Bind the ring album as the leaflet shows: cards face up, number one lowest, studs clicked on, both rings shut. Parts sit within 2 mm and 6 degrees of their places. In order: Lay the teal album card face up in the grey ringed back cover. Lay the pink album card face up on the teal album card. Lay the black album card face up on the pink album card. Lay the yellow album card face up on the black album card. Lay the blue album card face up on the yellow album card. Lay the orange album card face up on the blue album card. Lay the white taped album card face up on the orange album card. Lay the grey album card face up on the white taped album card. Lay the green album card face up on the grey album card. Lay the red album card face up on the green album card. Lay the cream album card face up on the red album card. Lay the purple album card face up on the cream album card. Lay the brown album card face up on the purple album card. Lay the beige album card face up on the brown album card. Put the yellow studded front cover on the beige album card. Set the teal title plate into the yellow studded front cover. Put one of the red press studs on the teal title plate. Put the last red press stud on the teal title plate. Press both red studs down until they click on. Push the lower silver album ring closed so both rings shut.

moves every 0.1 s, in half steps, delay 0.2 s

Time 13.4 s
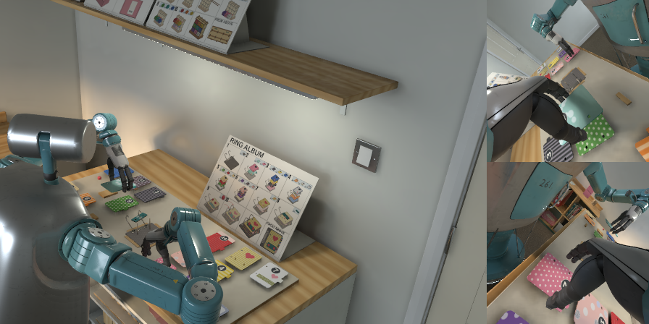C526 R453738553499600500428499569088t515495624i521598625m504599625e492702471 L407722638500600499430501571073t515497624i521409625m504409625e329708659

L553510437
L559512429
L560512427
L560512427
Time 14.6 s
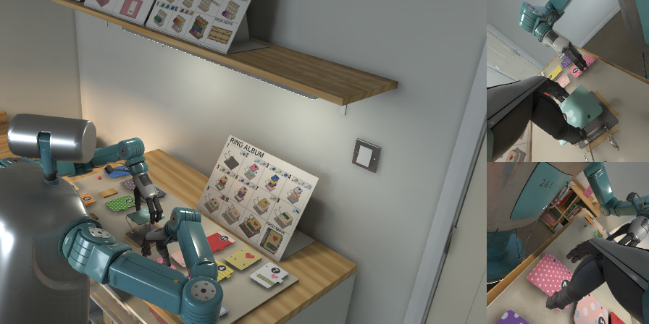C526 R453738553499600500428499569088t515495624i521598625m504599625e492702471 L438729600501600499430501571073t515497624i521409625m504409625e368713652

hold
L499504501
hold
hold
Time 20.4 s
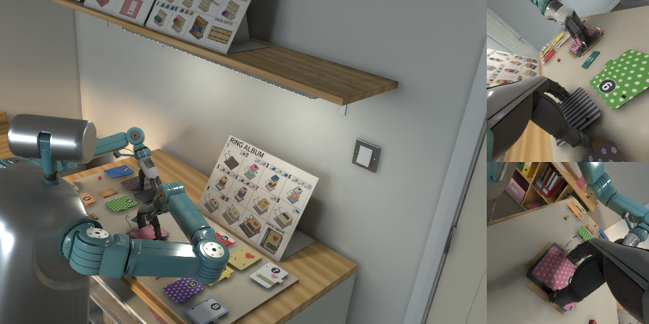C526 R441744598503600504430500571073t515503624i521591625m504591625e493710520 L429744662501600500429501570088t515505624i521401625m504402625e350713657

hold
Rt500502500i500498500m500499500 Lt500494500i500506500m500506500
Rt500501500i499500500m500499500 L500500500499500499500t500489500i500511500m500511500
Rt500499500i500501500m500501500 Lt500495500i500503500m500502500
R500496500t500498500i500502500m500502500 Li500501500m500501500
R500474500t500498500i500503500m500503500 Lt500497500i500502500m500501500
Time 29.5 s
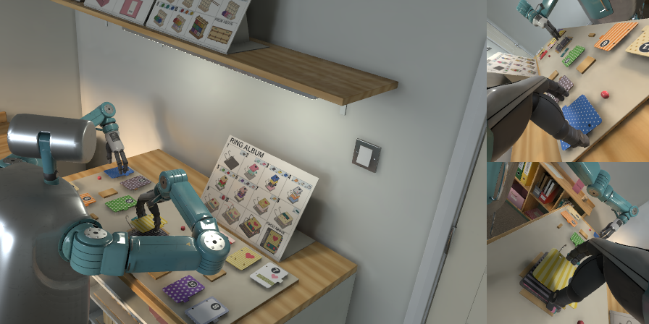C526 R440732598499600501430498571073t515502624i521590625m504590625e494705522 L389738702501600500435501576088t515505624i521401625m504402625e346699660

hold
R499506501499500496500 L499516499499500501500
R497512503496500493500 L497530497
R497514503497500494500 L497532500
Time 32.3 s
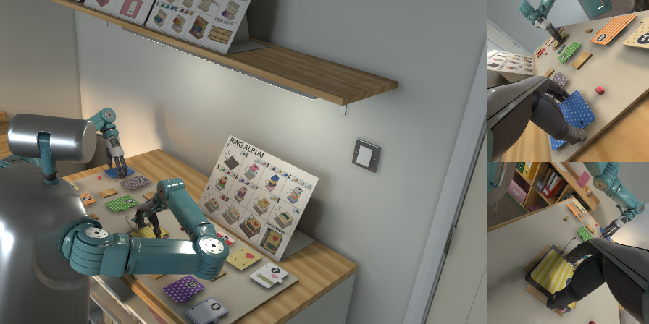C526 R440741598502600500430502571088t515496624i521599625m505598625e493709523 L389744701500600499435501576072t515497624i521409626m504409625e346702660

R514452494 L507468487
R538476481 L519476460e455516500
R563498470 L532486436e441530498
R583504458501498501500 L540486416e446530495
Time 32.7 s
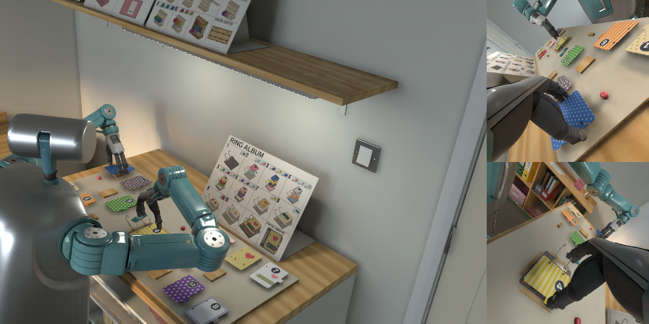C526 R442730597502600500430502571087t515496624i521598625m505598625e494703524 L390740699500600499435501576072t515497624i521409626m504409625e345701660

R596506454 L546486405499498499500
R600504452500498500500 L547484400
R600506452499498501500 L547484400
R600508452e504494436 L548484405497498500500
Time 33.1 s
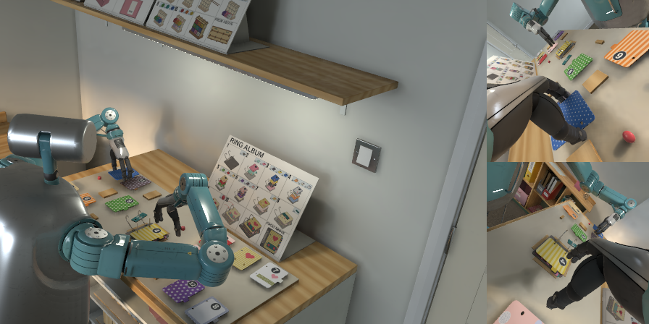C526 R459731588502600501429501571087t515496624i521598625m505598625e497704510 L398737682500600500434500575072t515497624i521409626m504409626e334707660

R601510451500498500500 L550484403
R600510452 L548484402499498499500
R601510454500498500500 L548484402499498499500e517504500
R601510454499498501500 L547484403499498499500
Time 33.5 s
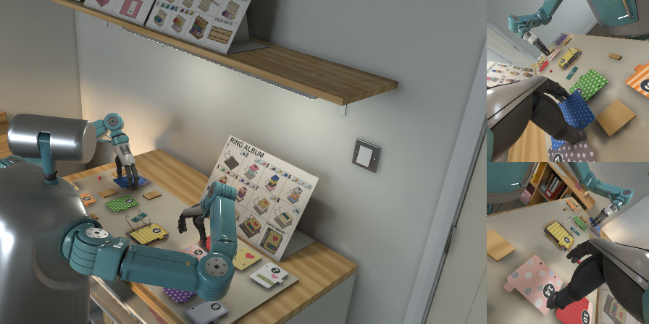C526 R480733578501600501428500570087t515496624i521598625m505598625e498704497 L408733662500600500434500575072t515497624i521409626m504409626e333710659

R600510452 L548484405499498499500
R600512452499498499500 L547488403499498499500
R600510452 L546490402
R600510455500498500500 L544494401499498499500
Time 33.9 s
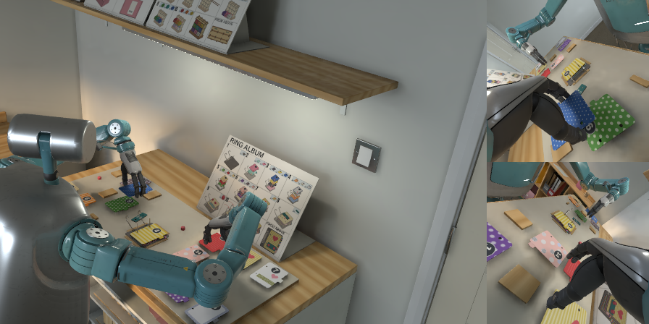C526 R502735568500600501427499569087t515496624i521598625m505598625e497704491 L418730642500600500432500574072t515497624i521409626m504409626e339711659

R600510455500498500500e504484521 L541500401
R600510455499496499500 L540502399499498499500
R596508457 L540500399
R575508467499498499500 L540500399500498500500
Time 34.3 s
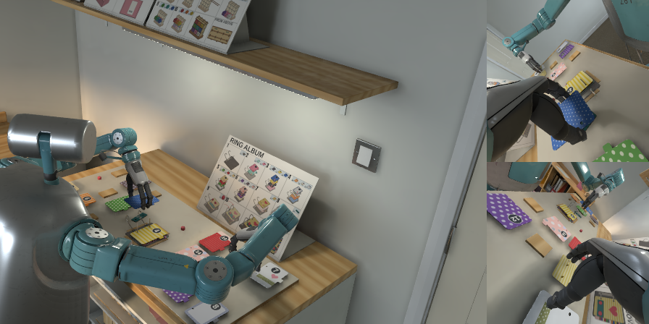C526 R523737558499600501426498567087t515496624i521598625m505598625e497702492 L427729621500600500431500573072t515497624i521409626m504409626e350712658

R549506478 L537502405e568496479
R523502491 L532502419499498499500
L523504439
R501500501 L512514467
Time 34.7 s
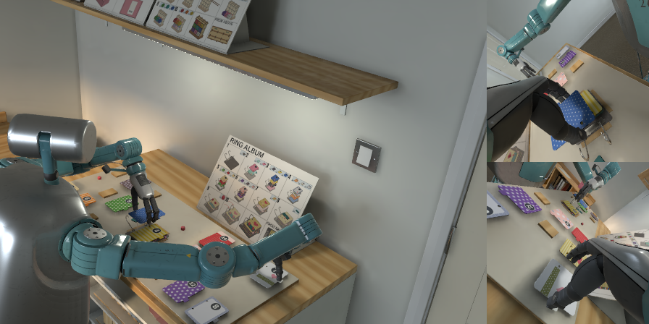C526 R536738552498600501425498566087t515496624i521598625m505598625e498699502 L435730600500600500430500572072t515497624i521409626m504409626e364713654

L504520490500500500500
L500516500
hold
Lt501493500i499505500
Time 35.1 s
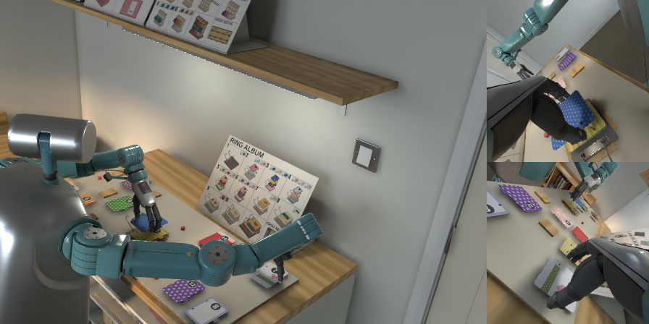C526 R536738552499600501425499566087t515496624i521598625m505598625e498698503 L438732594500600499430500571072t515497624i521409626m504409626e370714651

hold
hold
hold
L497500500504500496500
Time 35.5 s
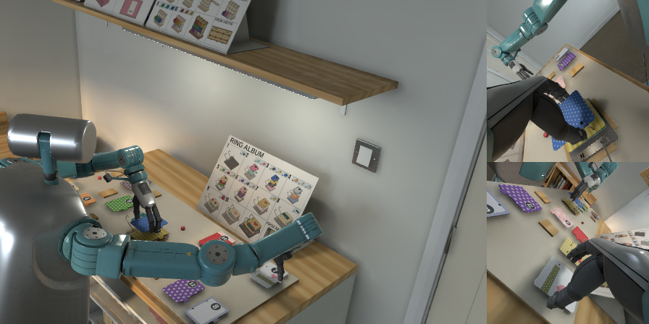C526 R536738552499600501425499566087t515496624i521598625m505598625e498698503 L438733594500600499430501571072t516497624i521410625m504409626e369714651

L496502501506500491500
L496506501504500493500
L499510501503500497500
L500512500
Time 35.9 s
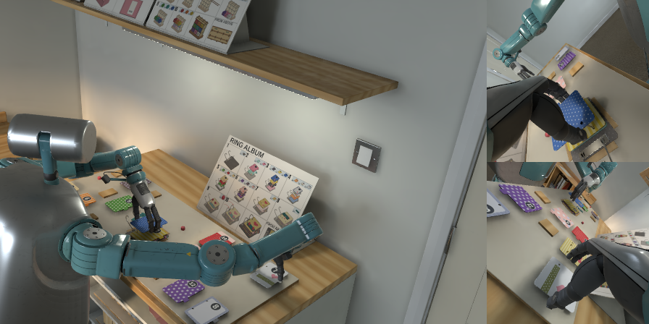C526 R536738552499600501425499566087t515496624i521598625m505598625e498698503 L437733595504600502430502571072t516497624i521410625m504409626e368714651

L500514500
L500522500
L500528500
L500532500
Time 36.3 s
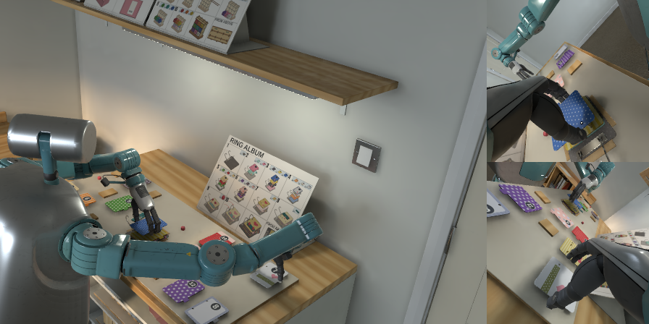C526 R536738552499600501425499566087t515496624i521598625m505598625e498698503 L437736595505600503430501571072t516497624i521410625m504409626e367716651

L500530500
L500520500
hold
hold
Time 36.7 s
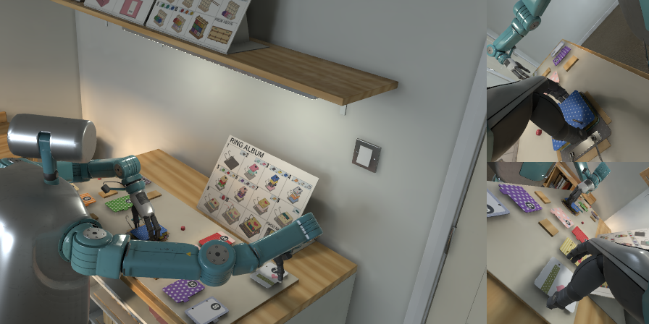C526 R536738552499600501425499566087t515496624i521598625m505598625e498698503 L437742595504600503430501571072t516497624i521410625m504409626e366719651

hold
hold
Lt499493501
L499498501
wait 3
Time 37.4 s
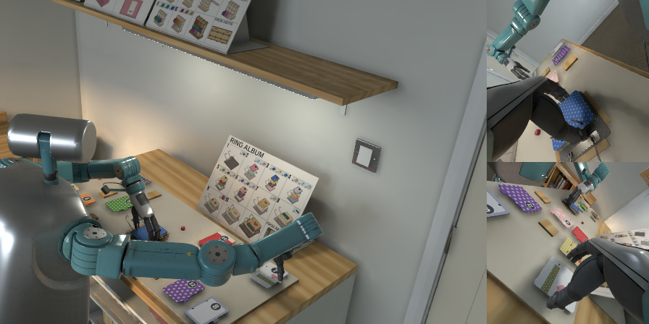C526 R536738552499600501425499566087t515496624i521598625m505598625e498698503 L437742595505600503430501571072t515497625i521410625m504409626e365720651

Lt500496500i500502500m500501500
Lt500500499i500501500m500501500
Lt500501500i500499500m500499500
Lt500502500i500498500m500498500
Lt500502501i500498500m500497500
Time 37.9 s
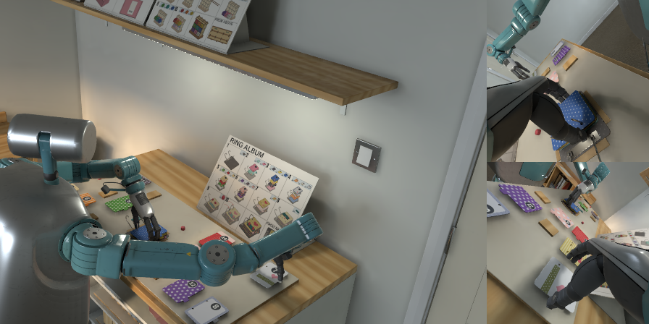C526 R536738552499600501425499566087t515496624i521598625m505598625e498698503 L437742595505600503430501571074t515498624i521409625m504409626e365720651

Lt500503500i500497500m500497500
Lt500505500i500494500m500495500
hold
hold
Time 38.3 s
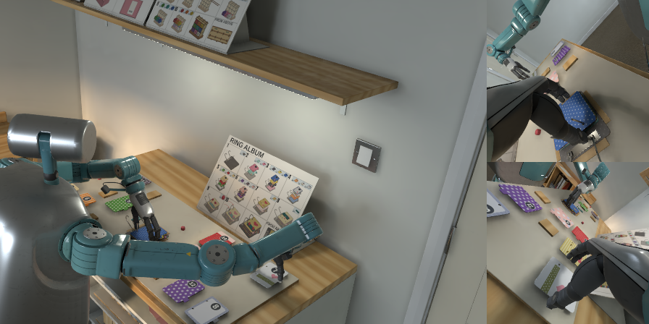C526 R536738552499600501425499566087t515496624i521598625m505598625e498698503 L437742595505600503430501571080t515501625i521406625m504405626e365720651

hold
L500488500
L500466500
L500448500
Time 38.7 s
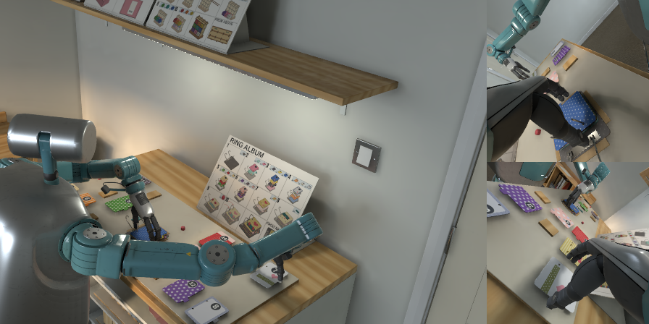C526 R536738552499600501425499566087t515496624i521598625m505598625e498698503 L437742595504600503430501571087t515504624i521401625m504402626e365720651

L500444500
L486454509
L459476527499502501500
L433492546
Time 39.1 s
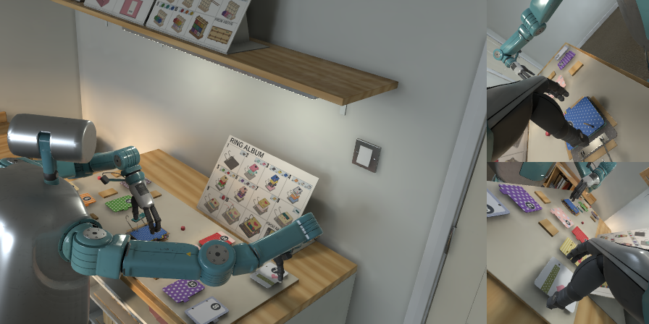C526 R536738552499600501425499566087t515496624i521598625m505598625e498698503 L437732595505600503430501571087t515504624i521401625m504402626e368715652

L414498559499502501500
L407498563
L405498563499502504500
L405498563
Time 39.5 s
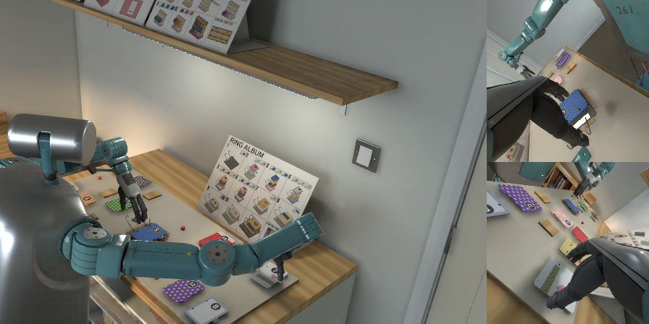C526 R536738552499600501425499566087t515496624i521598625m505598625e498698503 L422730605505600502431502572087t515504624i521401625m504402626e354714656

L405502563
L403508562499502501500e365472486
L403516559497504503500e363462475
L403522556
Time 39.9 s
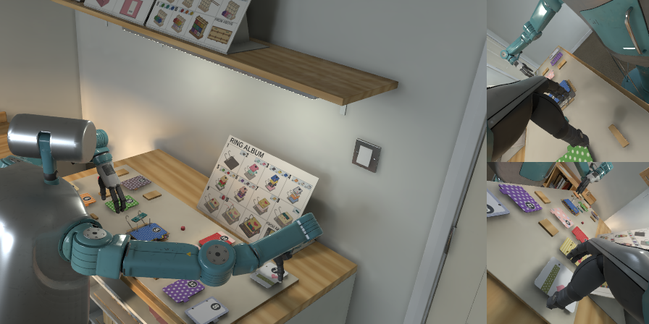C526 R536738552499600501425499566087t515496624i521598625m505598625e498698503 L402730618503600501431501573087t515504624i521401625m504402626e329712658

L403524556
L403526553500502503500
L403526553
R500500500 L416522549499502504500
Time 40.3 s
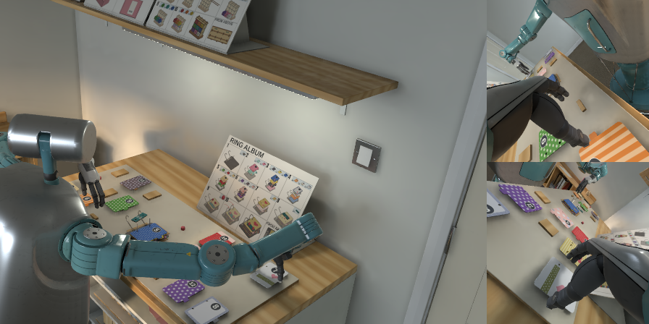C526 R536738552499600501425499566087t515496624i521598625m505598625e498698503 L382734630503600500433502574087t515504624i521401625m504402626e300701650

L435516537
L461510523
hold
L496500501
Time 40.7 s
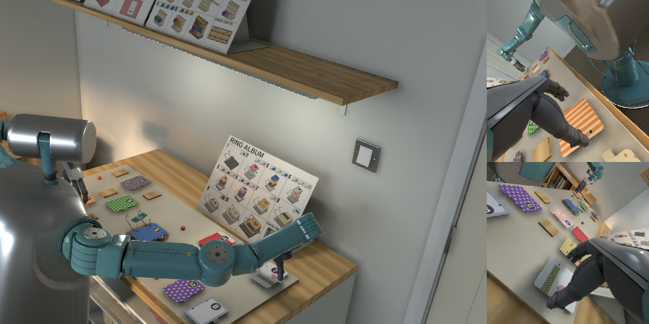C526 R536738552499600501425499566087t515496624i521598625m505598625e498698503 L366738638501600499433501575087t515504624i521401625m504402626e286684639

hold
hold
L500516500500502500500
L501532499
L500532500
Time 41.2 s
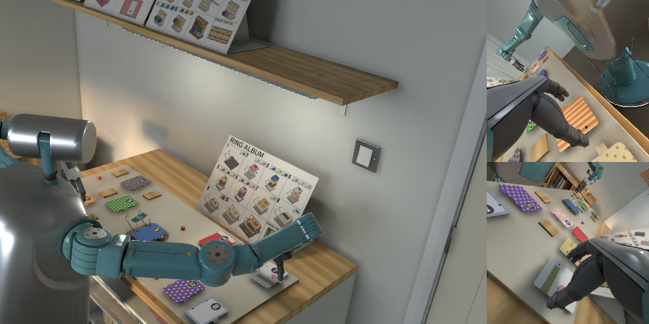C526 R536738552499600501425499566087t515496624i521598625m505598625e498698503 L365738639501600499433501575087t515504624i521401625m504402626e285682638

L499522499
L500512500
hold
L500500500
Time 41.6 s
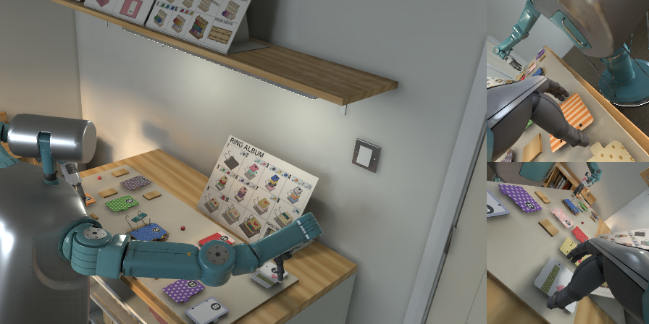C526 R536738552499600501425499566087t515496624i521598625m505598625e498698503 L365744639501600499434501575087t515504624i521401625m504402626e285683639

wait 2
Lt501495500i500506500m500505500
L500498500t501489500i500511500m500511500
Lt500497501i500503501m500501500
Lt500501500i500501500m500501500
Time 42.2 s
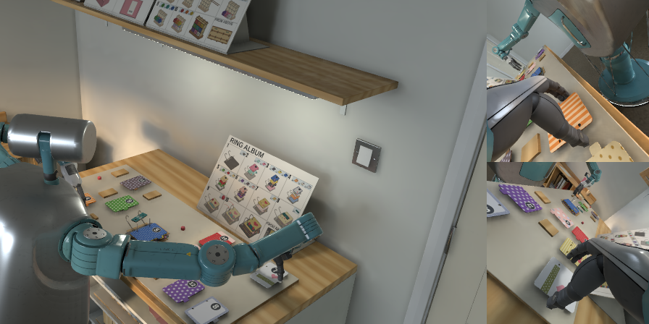C526 R536738552499600501425499566087t515496624i521598625m505598625e498698503 L365744639501600499434501575085t515503625i521403625m504403626e285683639

Lt500498500i500503500m500501500
L500496500t500492500i500507500m500504500
L500482500
L506468497
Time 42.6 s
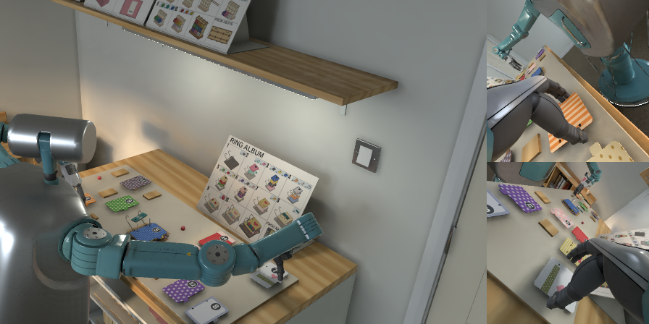C526 R536738552499600501425499566087t515496624i521598625m505598625e498698503 L365744639501600499434501575076t515499625i521409626m504408626e285683639

L531468483
L560474467500498500500
L582476454
L591474449500498500500e588600561
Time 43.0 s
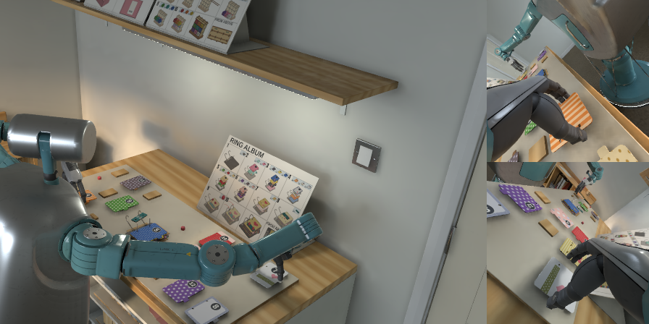C526 R536738552499600501425499566087t515496624i521598625m505598625e498698503 L367739637501600499434501575073t515497625i521410626m504409626e286684640

L594472449
L594472449500498500500
L594474447
L593478445499498499500
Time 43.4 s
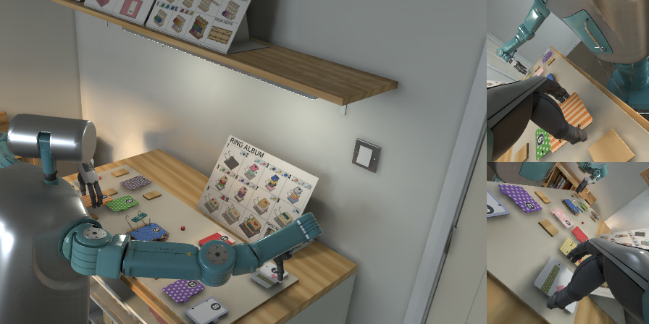C526 R536738552499600501425499566087t515496624i521598625m505598625e498698503 L385734628500600500433500574073t515497625i521410626m504409626e303704652

L591486441499498499500
L590494437
L588498435500498500500
L590500437
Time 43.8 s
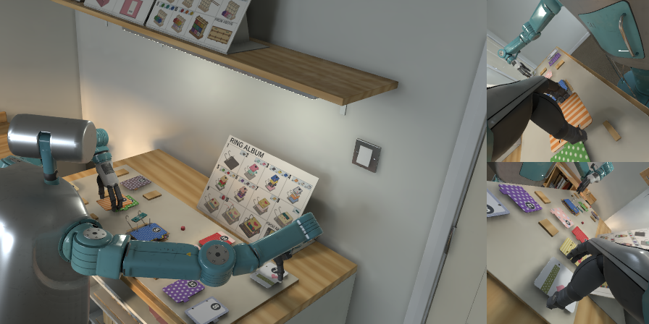C526 R536738552499600501425499566087t515496624i521598625m505598625e498698503 L405729616500600499432501573073t515497625i521410626m504409626e331713658

L590502434500496497500
L587502437
L576502445e580492475
L559504457499498499500
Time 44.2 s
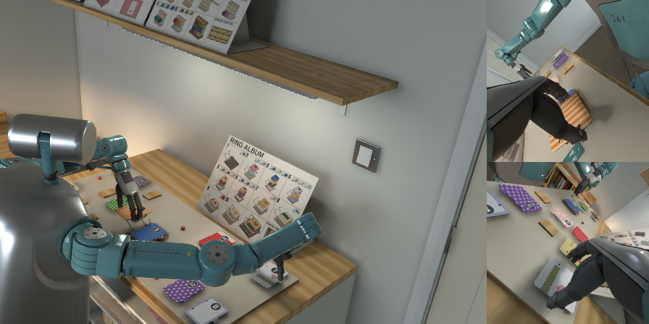C526 R536738552499600501425499566087t515496624i521598625m505598625e498698503 L424729603500600500431500572073t515497625i521410626m504409626e356714656

L534514477
L510522493
L499518501
L499508501
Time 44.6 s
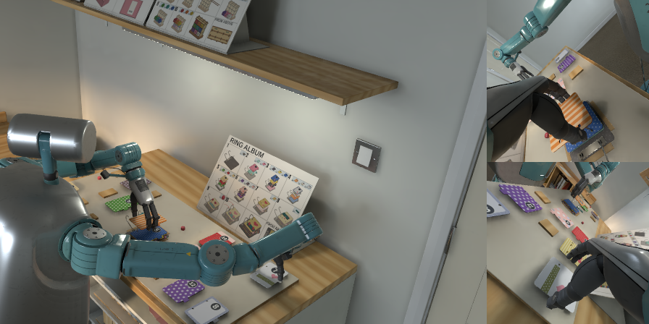C526 R536738552499600501425499566087t515496624i521598625m505598625e498698503 L436730593500600499430500571073t515497625i521410626m504409626e369713651

hold
hold
hold
R500516500 L500500500504498496500
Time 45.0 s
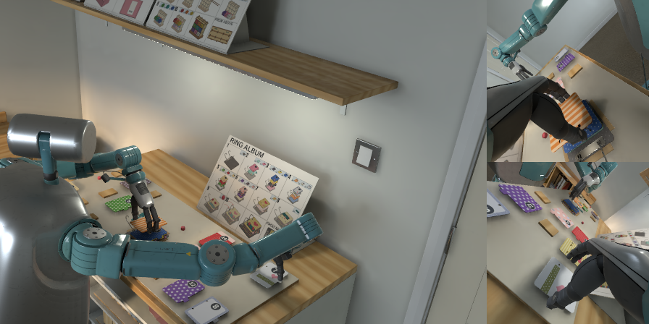C526 R536738552499600501425499566087t515496624i521598625m505598625e498698503 L436733593501600499430501571073t515497625i521410626m504409626e369715651

R499532499 L500500500506498491500
R499532499 L500504500t501495500
R501522499 L500510500503500497500
R500512500 L499514499
